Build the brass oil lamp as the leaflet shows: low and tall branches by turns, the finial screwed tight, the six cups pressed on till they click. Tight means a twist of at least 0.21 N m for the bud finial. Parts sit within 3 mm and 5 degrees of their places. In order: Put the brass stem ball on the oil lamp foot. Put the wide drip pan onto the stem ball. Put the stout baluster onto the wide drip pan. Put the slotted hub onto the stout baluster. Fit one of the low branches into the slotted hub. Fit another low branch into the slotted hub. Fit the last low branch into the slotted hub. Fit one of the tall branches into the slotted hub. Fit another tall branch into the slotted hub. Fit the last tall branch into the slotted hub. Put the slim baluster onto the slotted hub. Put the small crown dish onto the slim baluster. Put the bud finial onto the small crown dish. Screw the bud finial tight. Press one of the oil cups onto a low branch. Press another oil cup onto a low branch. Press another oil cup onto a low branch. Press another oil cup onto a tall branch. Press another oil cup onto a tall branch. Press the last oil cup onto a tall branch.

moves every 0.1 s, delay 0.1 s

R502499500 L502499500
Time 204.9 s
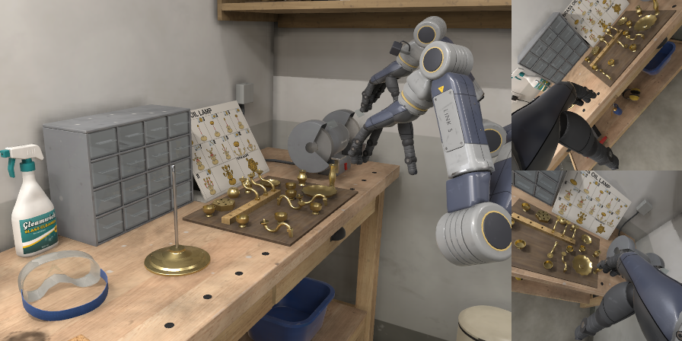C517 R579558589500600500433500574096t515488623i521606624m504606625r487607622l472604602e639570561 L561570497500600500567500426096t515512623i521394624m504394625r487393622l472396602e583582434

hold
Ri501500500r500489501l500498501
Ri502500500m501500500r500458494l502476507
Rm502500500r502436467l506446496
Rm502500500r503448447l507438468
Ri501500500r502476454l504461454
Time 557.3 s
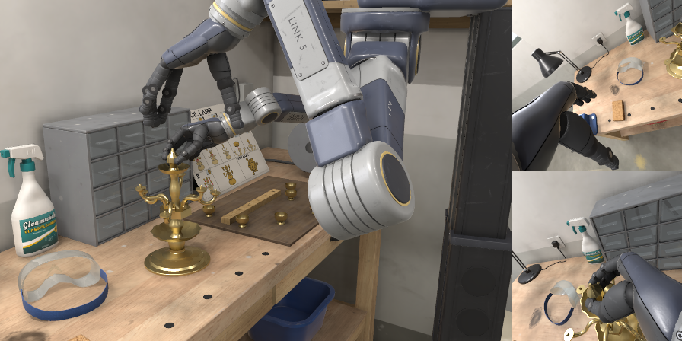C517 R448574521448557436423501564018t515529624i524562626m504562625r490543556l478542551e543563596 L475535424500600500596500473096t515512623i521394624m504394625r487393622l472396602e526547383

Rt498498499i499503500m500503500
Rt498498499i499504500m500504500
Rt499496499i500506499m500505500r500499501l500500501
Rt500492500i500509499m501508500r500498504l501498503
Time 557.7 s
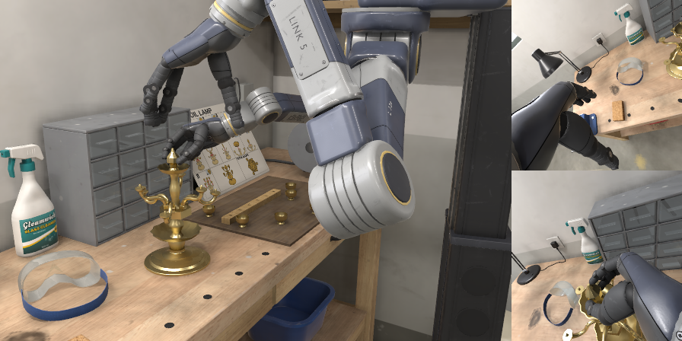C517 R449574521448557437423501564027t514525623i523567626m504567625r490543556l478542551e543563596 L475535424500600500596500473096t515512623i521394624m504394625r487393622l472396602e526547383

Rt501493501i500506500r500499503l501498505
Rt501497501i500503500m502504500r500498506l500499503
Rt501501501r500500504l500500502
Rr500500504l500500502
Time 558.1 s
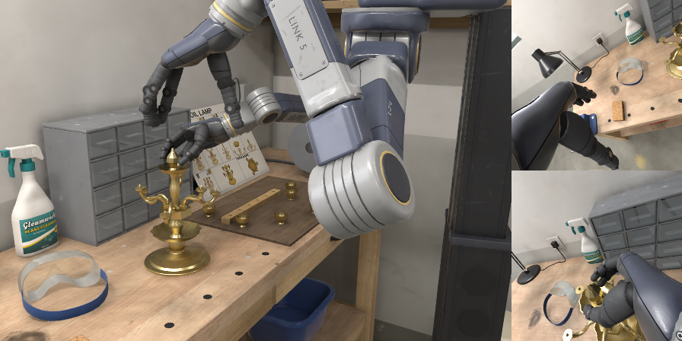C517 R449574521448557437423501564038t514520624i524573626m506573625r490541562l478540555e543563596 L475535424500600500596500473096t515512623i521394624m504394625r487393622l472396602e526547383

Rr500500503
Rr500500502
Rr500500502l500500502
Rr500500502
R502498502
R505494506500501501500r500499501l501500501
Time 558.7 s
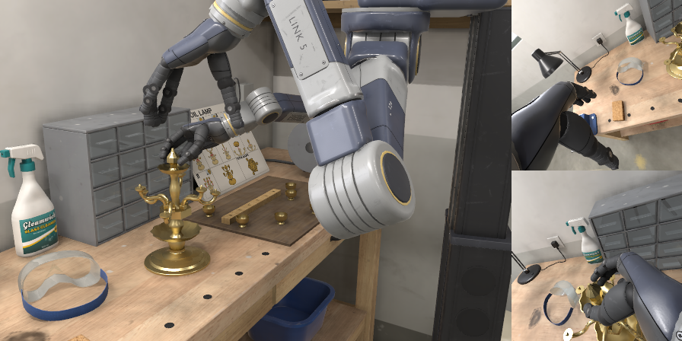C517 R449574521448557437423501564037t515521625i524573625m506573625r490541566l478540559e543563596 L475535424500600500596500473096t515512623i521394624m504394625r487393622l472396602e526547383

R509491510
R512489514
R512487514l500499501
R510490510500500500500
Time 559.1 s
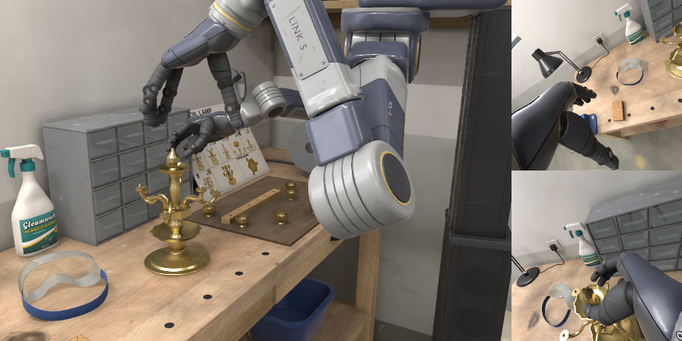C517 R453570526447557437424500565037t515521625i524573625m506573625r490540566l479539559e548562600 L475535424500600500596500473096t515512623i521394624m504394625r487393622l472396602e526547383

R507494506e503494507
R503497504
hold
hold
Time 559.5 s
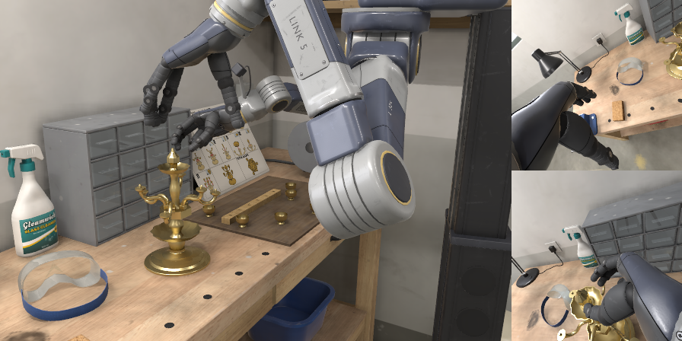C517 R454568528447557437424500565037t515521625i524573625m506573625r490540566l478539560e549560602 L475535424500600500596500473096t515512623i521394624m504394625r487393622l472396602e526547383

hold
R506507506502498499500t500494500i500505500m500505500
R510515513504495497500t500493500i500507500m500507500
R515522521508490494500i500506500
R519527526512486491500e514459532
